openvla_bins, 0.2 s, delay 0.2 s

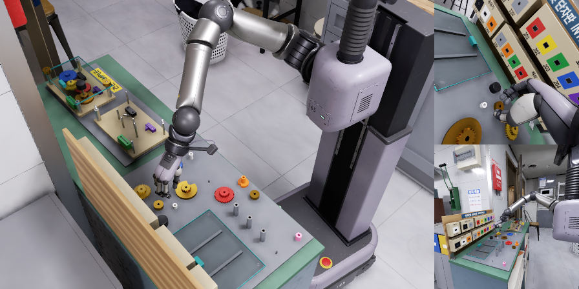R -124 121 1217, 0 67 74, -58 60 -54, 20, tips 13 23 104, 20 56 106, 5 55 105, -8 34 55. Base. Camera 1054, 0 -68 -74

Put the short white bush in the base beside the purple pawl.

128 129 129 128 128 128 63 128 128 128 128 128 128 128 128 128 128 128 128 128 128 128
